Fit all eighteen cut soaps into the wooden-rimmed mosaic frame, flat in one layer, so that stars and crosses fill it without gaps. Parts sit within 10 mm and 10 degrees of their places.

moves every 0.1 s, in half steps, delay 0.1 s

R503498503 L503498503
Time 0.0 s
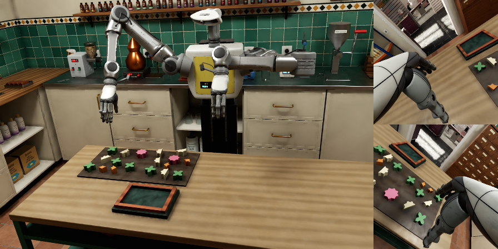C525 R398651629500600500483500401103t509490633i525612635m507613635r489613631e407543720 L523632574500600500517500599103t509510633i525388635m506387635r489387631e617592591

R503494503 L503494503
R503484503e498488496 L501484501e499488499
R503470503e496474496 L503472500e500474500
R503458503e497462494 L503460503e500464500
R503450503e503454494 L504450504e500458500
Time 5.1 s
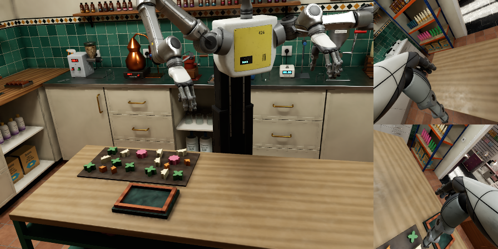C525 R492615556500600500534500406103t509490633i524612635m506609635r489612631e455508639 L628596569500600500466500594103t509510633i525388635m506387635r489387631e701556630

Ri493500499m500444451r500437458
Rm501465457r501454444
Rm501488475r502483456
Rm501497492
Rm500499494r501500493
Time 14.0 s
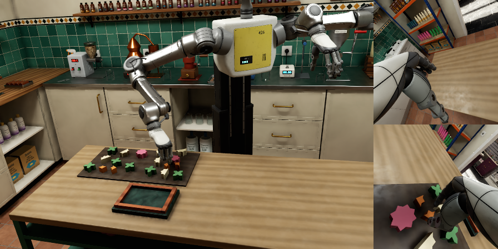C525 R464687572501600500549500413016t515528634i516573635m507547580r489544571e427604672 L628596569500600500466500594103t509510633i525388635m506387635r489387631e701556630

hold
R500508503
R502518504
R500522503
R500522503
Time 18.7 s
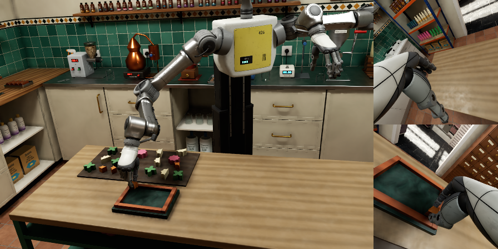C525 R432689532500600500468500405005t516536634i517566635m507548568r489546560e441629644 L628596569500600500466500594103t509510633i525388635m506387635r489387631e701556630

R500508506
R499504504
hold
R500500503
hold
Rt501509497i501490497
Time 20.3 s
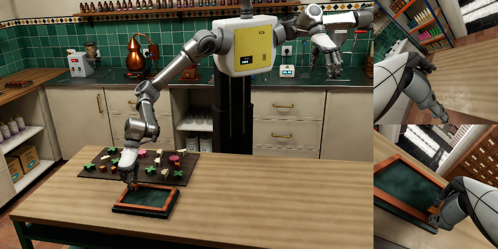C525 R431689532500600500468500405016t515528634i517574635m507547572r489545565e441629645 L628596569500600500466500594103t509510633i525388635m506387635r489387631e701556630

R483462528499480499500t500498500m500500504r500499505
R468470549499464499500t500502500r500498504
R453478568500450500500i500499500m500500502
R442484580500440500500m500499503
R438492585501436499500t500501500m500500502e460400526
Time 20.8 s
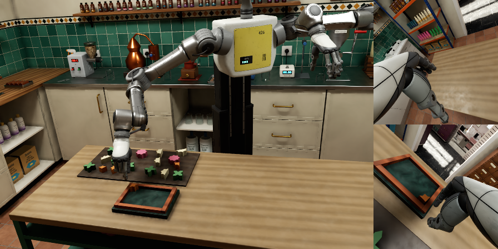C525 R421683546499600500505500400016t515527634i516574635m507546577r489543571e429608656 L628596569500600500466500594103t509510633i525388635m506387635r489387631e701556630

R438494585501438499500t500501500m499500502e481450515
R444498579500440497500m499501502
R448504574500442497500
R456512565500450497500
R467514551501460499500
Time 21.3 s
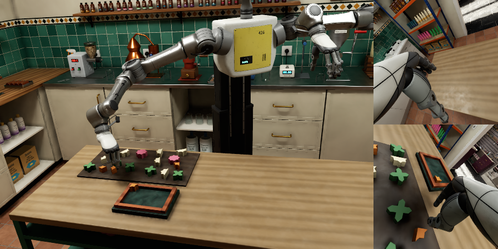C525 R406684567500600499556499417015t515528634i516573635m506547580r489543571e428606659 L628596569500600500466500594103t509510633i525388635m506387635r489387631e701556630

R477516536501472499500
R487514523500482500500
R495508514
hold
hold
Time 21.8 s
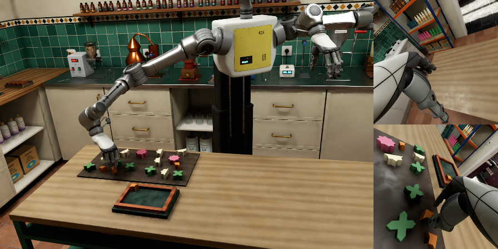C525 R402687572500600499567499426015t515528634i516573635m506547580r489543571e429608657 L628596569500600500466500594103t509510633i525388635m506387635r489387631e701556630

hold
R500508503500498500500
R502518504
R503522503
R503522503
R502514504
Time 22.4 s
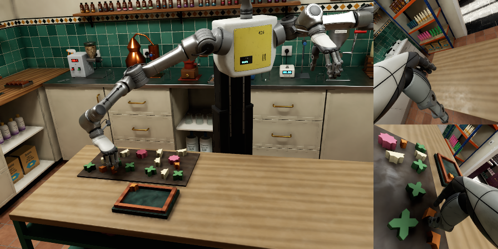C525 R402692572500600500568499427015t515528634i516573635m506547580r489543571e430612655 L628596569500600500466500594103t509510633i525388635m506387635r489387631e701556630

hold
hold
R501496501
Rt500501500i500499500
Rt501505500i500495500
hold
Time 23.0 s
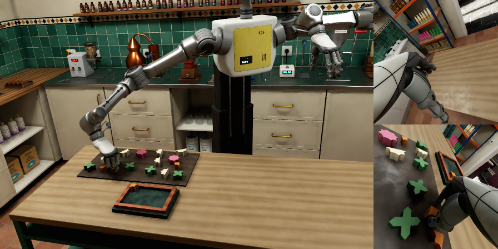C525 R402693572500600500568499427014t515529634i516573635m506547580r489543571e430612654 L628596569500600500466500594103t509510633i525388635m506387635r489387631e701556630

Rt501504500i500495500
Rt500504500i500495500
Ri500495500
Rt501504500i501495500
Rt500503499i501496499
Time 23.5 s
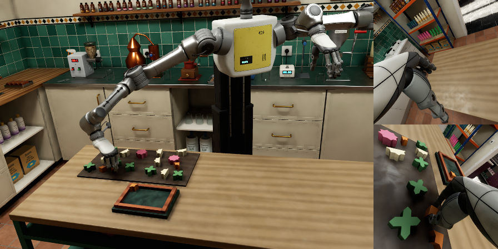C525 R402693572500600500568499427006t516534635i517567636m506547580r489543571e430612654 L628596569500600500466500594103t509510633i525388635m506387635r489387631e701556630

Rt500508497i501492497m500500498r500501498
Rt501513496i502487495m500500496r500500497
R502494504t501514495i502487495r500500497
R503480503t501514496i502487496m500500497r500500497
R503464500t501514496m500500497r500500497
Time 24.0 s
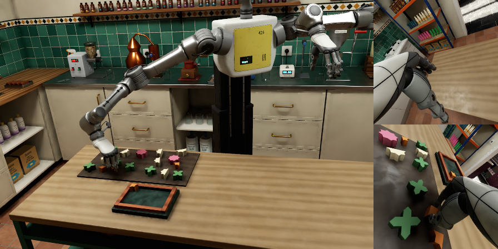C525 R402692572500600500568499426005t516535634i517565635m506547576r489543568e430611655 L628596569500600500466500594103t509510633i525388635m506387635r489387631e701556630

R512452487500506500500t501514496m500500497r500500497e487468505
R527448471500514500500t501514496m500500497r500501497
R547460446500524500500t501514496m500500497r500501497
R566476422500534500500t501514496m500500497r500501497
R576486409500538500500t501513496m500500497r500501497
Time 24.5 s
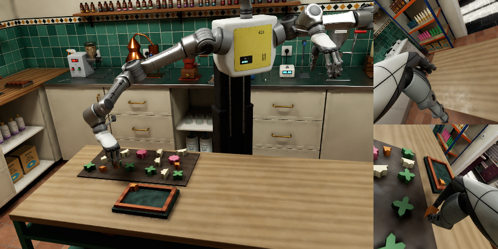C525 R412682560500600501554501416005t516535634i517565635m507548572r489544563e427604656 L628596569500600500466500594103t509510633i525388635m506387635r489387631e701556630

R578492406499540499500t501513496m500500497
R578494406497540500500t501513496m500500497r500501499
R577496408497540500500t501513496m500501498r500502499
R577496408497540500500t501513496
R577496408496538502500t501513496
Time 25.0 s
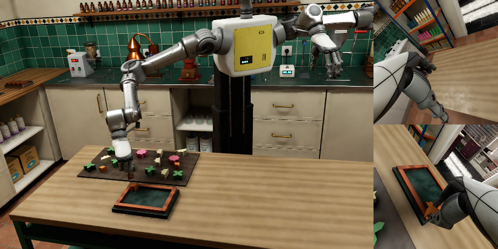C525 R433681534501600502519501402005t516535634i517565635m507548568r489547560e429604642 L628596569500600500466500594103t509510633i525388635m506387635r489387631e701556630

R577496408496540502500t501513496
R577498408499540501500t501513496
R574500411499538501500t501513496
R570500415497536503500
R559502430497530503500
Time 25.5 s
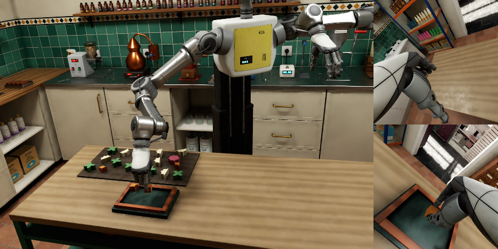C525 R453681509501600501483501401005t516535634i517565635m507549568r489547560e445623622 L628596569500600500466500594103t509510633i525388635m506387635r489387631e701556630

R547504446499524501500
R534506463499518501500
R522506476499512501500
R511502491
hold
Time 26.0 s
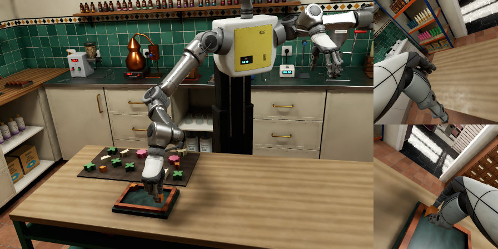C525 R461683499501600500469500405005t516535634i517565635m507549568r489547560e456629612 L628596569500600500466500594103t509510633i525388635m506387635r489387631e701556630

hold
hold
R500502503
R500506503499502501500
R500510503
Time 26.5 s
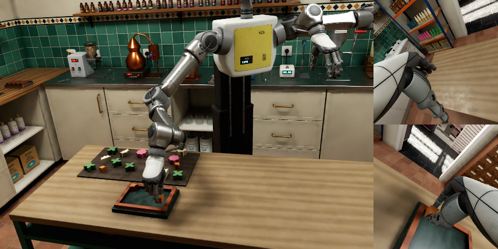C525 R461684499500600500468500405005t516535634i517565635m507549568r489547560e457630612 L628596569500600500466500594103t509510633i525388635m506387635r489387631e701556630

R502512504500500500500
R503512503
R501512501
R501510501
R501508501
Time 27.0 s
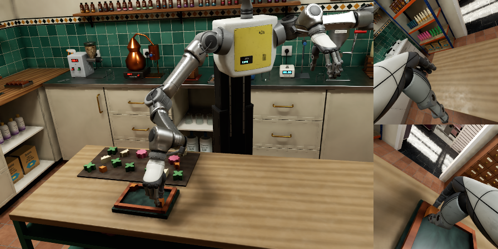C525 R461688499500600500468500405005t516535634i517565635m507549568r489547560e458631612 L628596569500600500466500594103t509510633i525388635m506387635r489387631e701556630

R503506500
R503506500
hold
hold
Rt501510497i501490497
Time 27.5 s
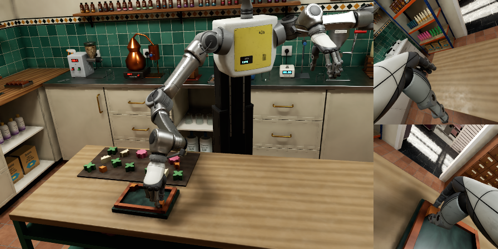C525 R461690499500600500468500405005t516535634i517565635m507549568r489547560e459632611 L628596569500600500466500594103t509510633i525388635m506387635r489387631e701556630

Rt500503499i500497499
Rt500499500i500501500
hold
Ri500501500
Rt500500499i500502500
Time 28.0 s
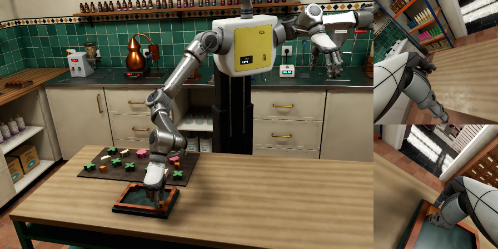C525 R461690499500600500468500405008t516533634i517566635m507549568r489547560e459632611 L628596569500600500466500594103t509510633i525388635m506387635r489387631e701556630

Rt500498500i500504500
R500496503t499495500i499508500m500499503r500498503
R502480504500502500500t499495500i499508500m500498505r500497507
R503466514500506500500m500499508r500497507
R509464541500518500500t500499500i500501500m500500505r500498507
